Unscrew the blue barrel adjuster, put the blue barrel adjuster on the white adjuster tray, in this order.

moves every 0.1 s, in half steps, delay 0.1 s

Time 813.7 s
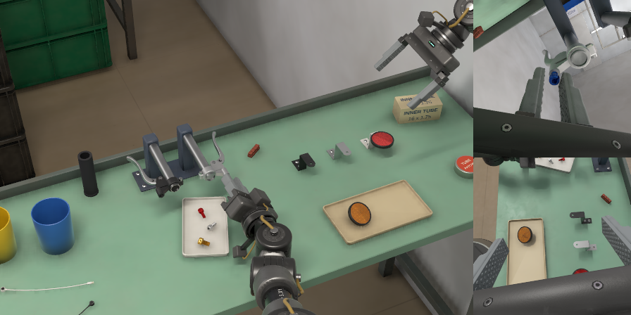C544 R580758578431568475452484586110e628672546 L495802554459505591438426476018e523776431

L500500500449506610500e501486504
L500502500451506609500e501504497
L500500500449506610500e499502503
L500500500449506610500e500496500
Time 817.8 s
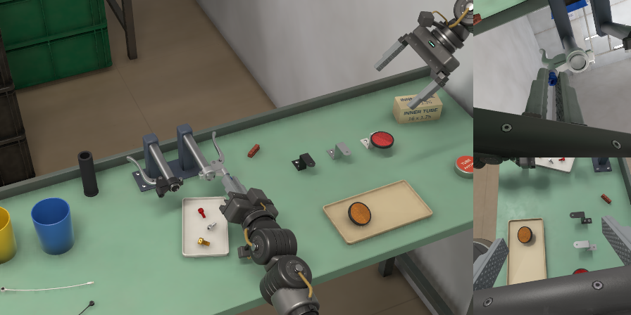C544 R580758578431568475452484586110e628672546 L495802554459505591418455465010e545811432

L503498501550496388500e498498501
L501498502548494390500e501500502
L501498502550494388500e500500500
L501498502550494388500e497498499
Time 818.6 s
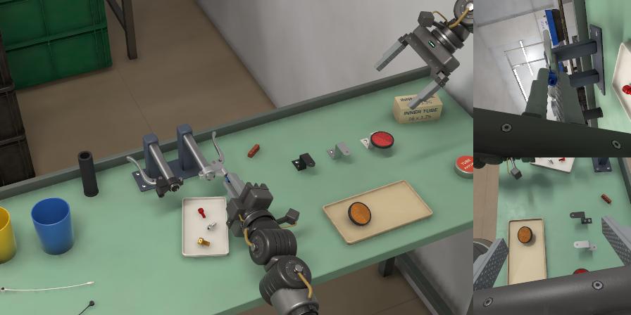C544 R580758578431568475452484586110e629673546 L495802554459505591470593482010e545811432

L500500500546494393500e500500500
L501500497536494417500e503504501
L502502496523496445500e503506498
L504502495511498473500
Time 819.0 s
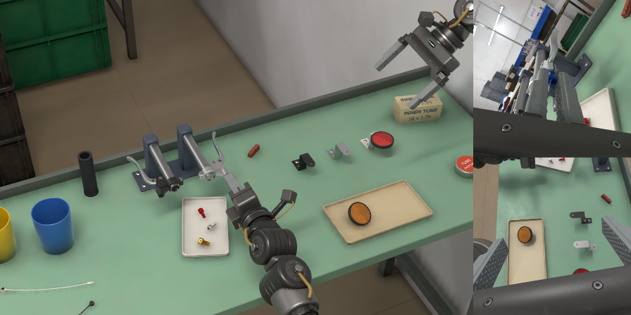C544 R580758578431568475452484586110e628673546 L495802554459505591533594510010e545811432

hold
hold
L503502498492502513510
L502502499484502533508
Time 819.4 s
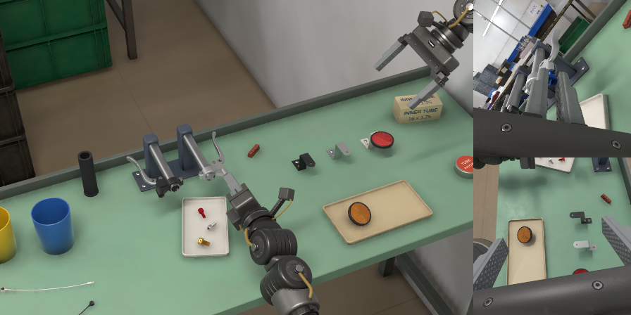C544 R580758578431568474452484586110e628673546 L495802554459504591539591513010e546811432

L502502499469504565500
L499500498457504593500e450468481
L498498501450506607500
L497500499449506610500
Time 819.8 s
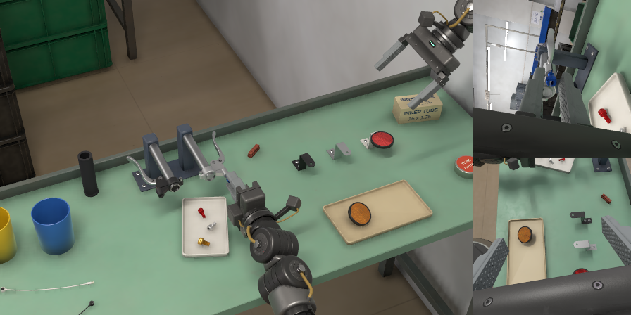C544 R581758578431568475452484586110e628672546 L495802554459505591492599491018e540808430

L499500498451506609500
L502500499451506609500e456444492
L500500500449506610500
L497500499451506609500
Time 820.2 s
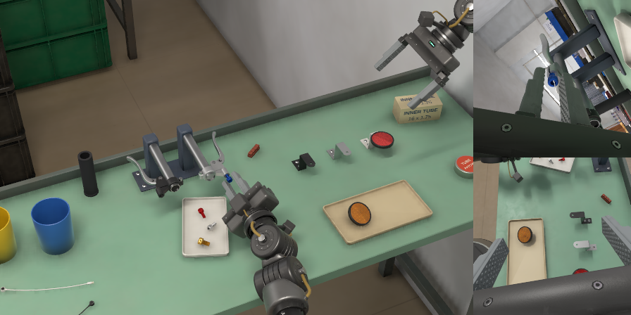C544 R580758578431568475452484586110e628672546 L495802554459505591427558464018e531798427

L500500500451506609500
L503498501449506610500e474434508
L500498500450506607500
L500498500450506607500
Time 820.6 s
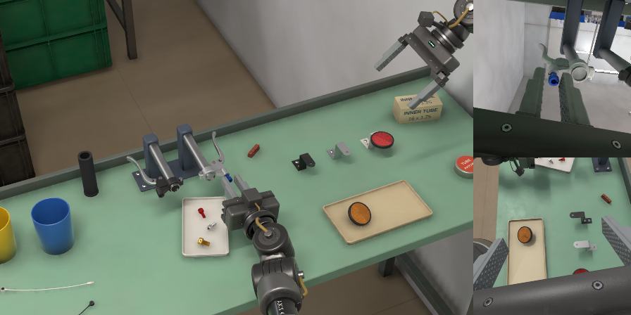C544 R580758578431568475452484586110e628673546 L495802554459505591413468462018e524783429

L500500500451506609500e492432517
L500500500449506610500
L499500498449506610500e500450517
L500500500451506609500e502476511
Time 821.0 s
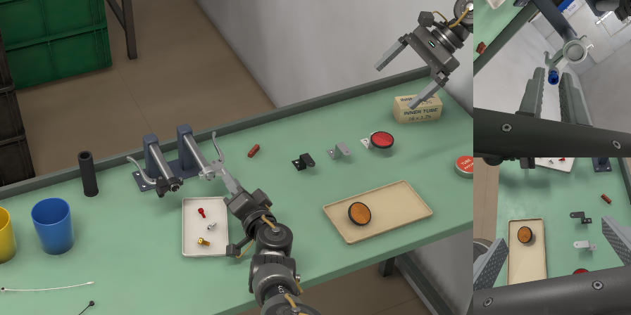C544 R580758578431568475452484586110e628673546 L495802554459505591453413484018e523773432

L499502498451506609500e501494502
L500500500451506609500e501500502
L500498500451506609500e500502500
L501498502449506610500e500500500
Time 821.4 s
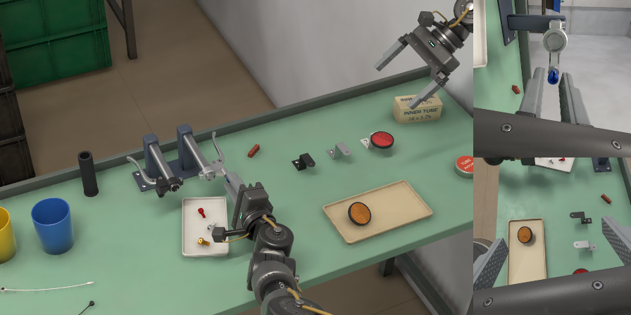C544 R580758578431568475452484586110e628672546 L495802554459505591526405517018e523770433

L500500500450506612500e501498502
L500500500450506612500e502498499
L500500500449506610500e501500497
L502500499451506609500e499504496
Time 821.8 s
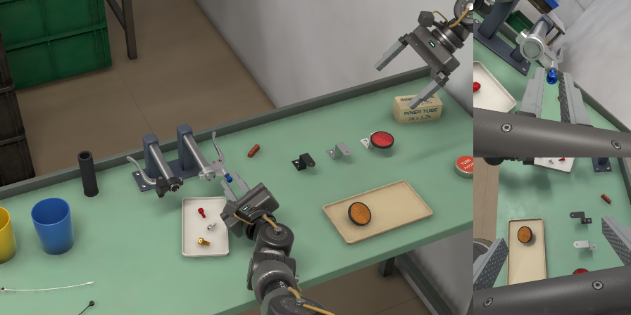C544 R580758578431568475452484586110e628672546 L495802554459505591582459539018e523769433

L502500499449508610500e498498501
L499500498449508610500e498496501
L500498500450506612500e501496502
L500500500455506604500e501504502
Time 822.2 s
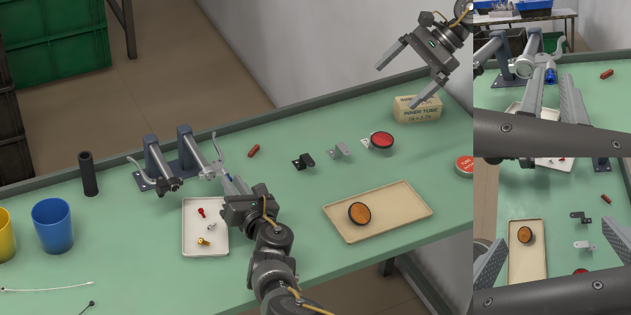C544 R580758578431568475452484586110e628672546 L495802554459506591585540535018e523769433

L500500500470504569500
hold
hold
L502500499500500500481e499504498
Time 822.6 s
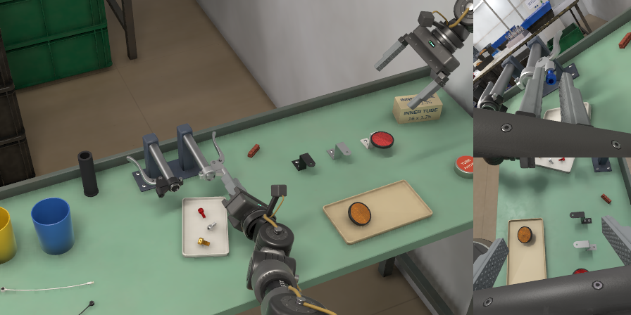C544 R580758578431568475452484586110e628672546 L495802554459505591561575523018e523769433

Le499504498
hold
hold
hold
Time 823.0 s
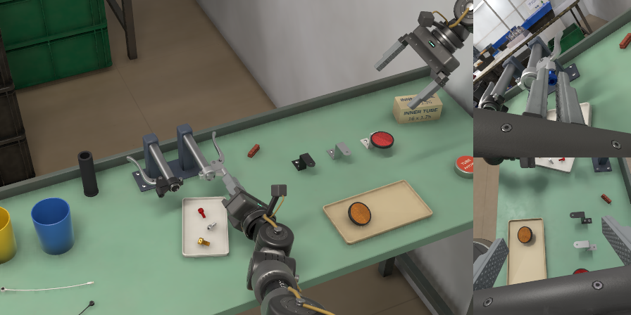C544 R580758578431568475452484586110e628672546 L495802554459505591561576524010e523769433

hold
L503502501518498456500
L503502501538496414500
L503502501549496391500
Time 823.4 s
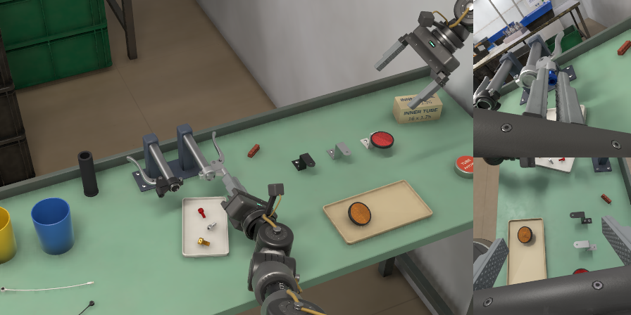C544 R580758578431568475452484586110e628672546 L495802554459505591573562530010e523771433

L503502501550494388500
L503502501550494388500
L503502501550494388500
L503502501551494387500
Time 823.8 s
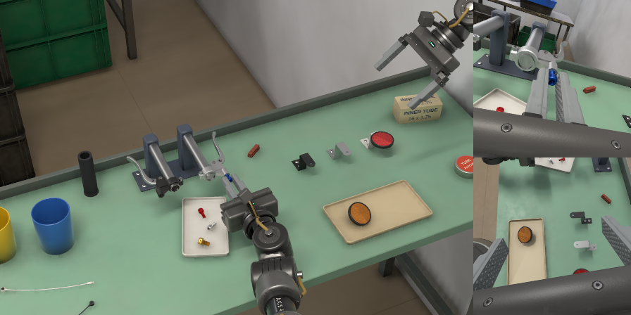C544 R580758578431568475452484586110e628672546 L495802554459505591590484541010e524784428

L503502501551494387500
L503502501550494388500
L503502501550494388500
L504502502550494388500
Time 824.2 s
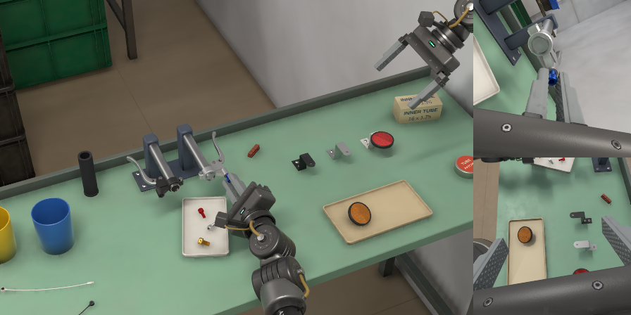C544 R580758578431568475452484586110e628672546 L495802554459505591540411522010e531799427

L504500502550494386500
L504500502550494386500
L504500502549494387500
L504500502550494388500
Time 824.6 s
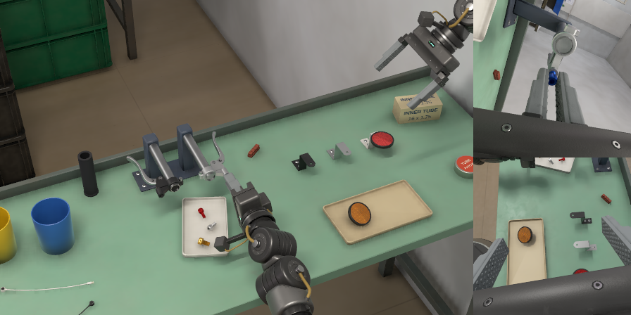C544 R580758578431568475452484586110e628672546 L495802554459505591474404493010e539807429

L503500501550494388500e532518515
L503500501550494388500e508504504
L503500501550496388500e500498500
L503500501551496387500e501500502
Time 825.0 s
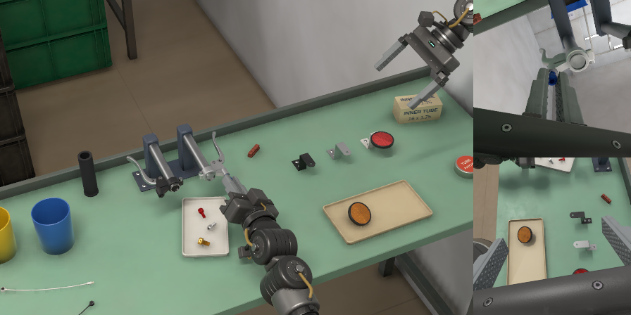C544 R580758578431568475452484586110e628673546 L495802554458505591418455465010e545811432

L503500501550496388500e498498501
L503500501548494390500e494498499
L501500502550494388500e497498499
L501500502551494390500e501500502
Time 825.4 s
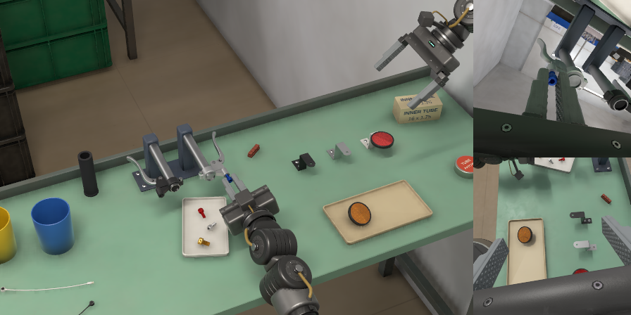C544 R580758578431568475452484586110e628672546 L495802554459505591416537460010e545811432

L501500502551494390500e500500500
L501500502550494388500e497498499
L501500502550494388500e501500502
L501500502550494388500e504500502
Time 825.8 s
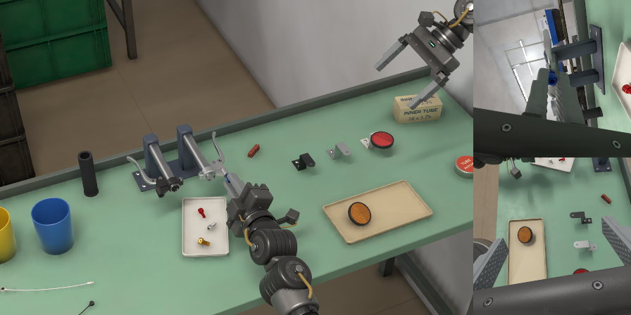C544 R580758578431568475452484586110e628673546 L495802554459505591479597486010e545811432

L501500502546494393500e501500502
L502500499536496417500e498500497
L502502496523498445500e497502495
L504502495511498473500
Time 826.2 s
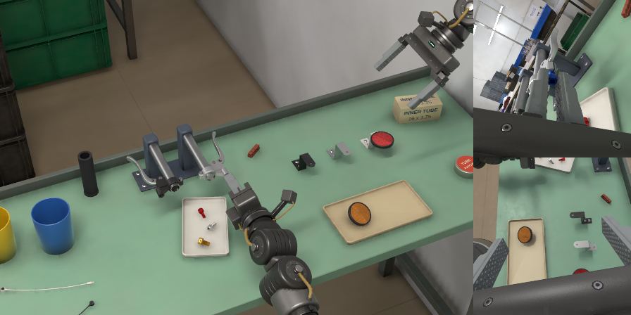C544 R580758578431568475452484586110e628673546 L495802554459505591533594510010e545811432

hold
L504502495499500498500
hold
hold
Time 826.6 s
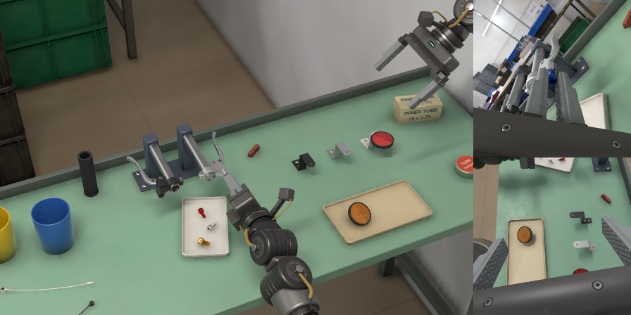C544 R580758578431568475452484586110e628672546 L495802554459504591540591514010e545811432

L503502498493502515510
L503502501484502533508
L503500501469504565500e463476484
L498498501457504593500
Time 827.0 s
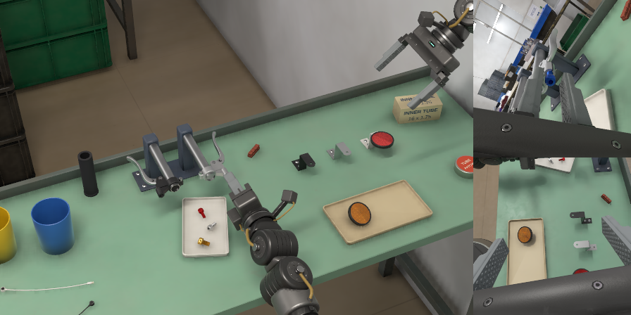C544 R581758578431568475452484586110e628673546 L496802554459504591526596507019e544811431

L497500499450506607500
L499502498451506609500
L499500498451506609500e450450488
L500500500449506610500
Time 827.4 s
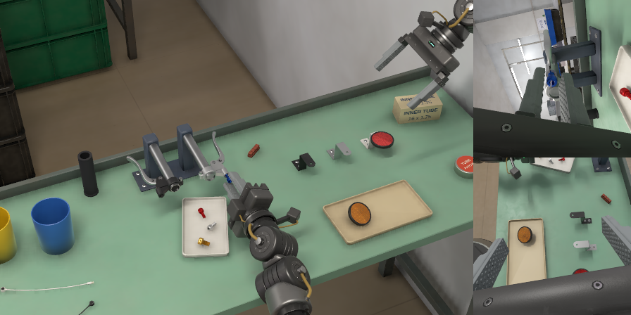C544 R580758578431568475452484586110e628672546 L495802554459505591456586476018e535803428

L500498500451506609500
L499500498451506609500e466438499
L500500500449506610500
L500498500449506610500
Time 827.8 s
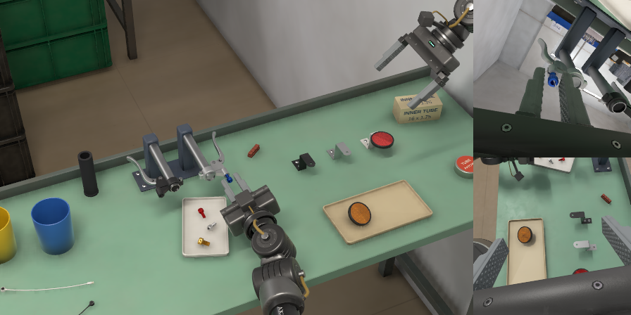C544 R580758578431568475452484586110e628672546 L495802554459505591409509459018e525789427

L503500501450506607500
L500500500451506609500e487430516
L500500500451506609500
L499498498449506610500
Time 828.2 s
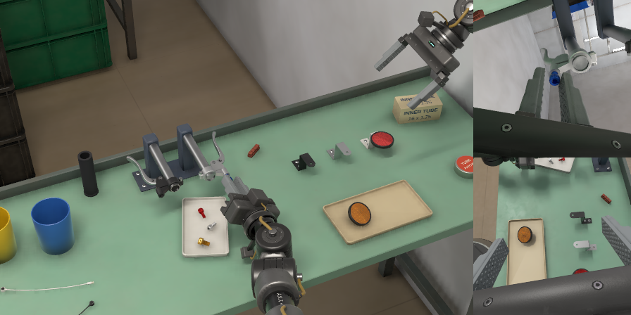C544 R580758578431568475452484586110e628673546 L495802554459505591425441469018e523779429

L500498500449506610500e500456514
L500500500451506609500e503476508
L500502500451506609500e502492503
L500500500451506609500e501496502
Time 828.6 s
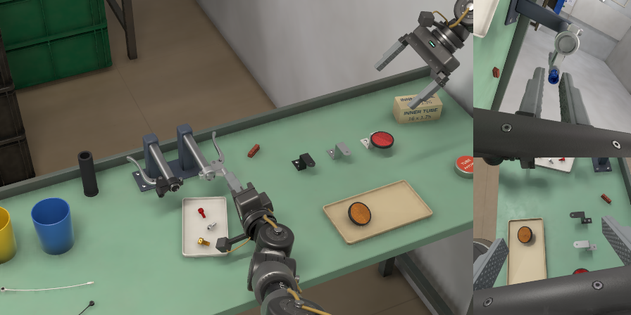C544 R580758578431568475452484586110e628673546 L495802554459505591489401500018e523770433

L500498500449506610500e499504498
L500498500450506612500e499508496
L500500500449506610500e500502500
L499502498450506612500e501496502
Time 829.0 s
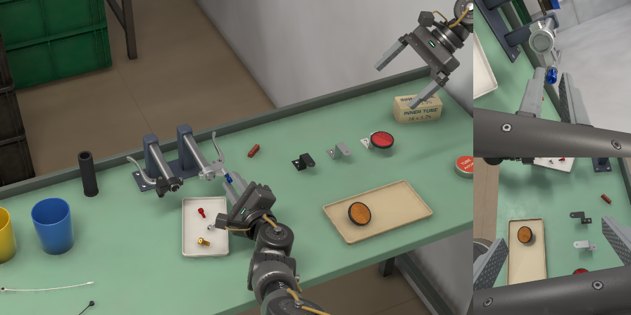C544 R580758578431568475452484586110e628672546 L495802554459505591559426531018e523770433

L502500499450506612500e501496502
L502500499451506609500e500500500
L500498500451506609500e500502500
L499498498449506610500e498504497
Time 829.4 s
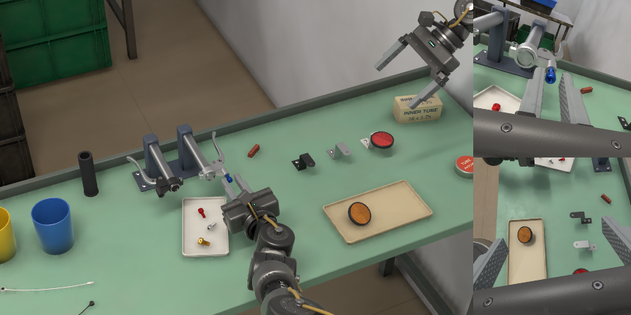C544 R580758578431568475452484586110e628672546 L495802554459505591591510541018e523769433

L500500500449508610500e499500498
L500500500453508605500e500498500
L500500500470504569500
hold
